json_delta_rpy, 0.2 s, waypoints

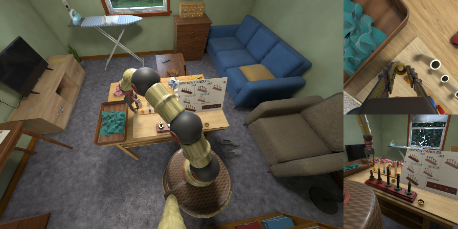R 696 189 73, 1 1 -100, 49 -87 0, 34. Camera 43 164 925, 46 -24 -86, -45 -89 1

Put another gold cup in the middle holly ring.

{"arm": {"position": {"x": -22.2, "y": -22.2, "z": 43.4}, "rotation": {"roll": -0.1, "pitch": 0.0, "yaw": -3.5}, "grip": 0.18}}
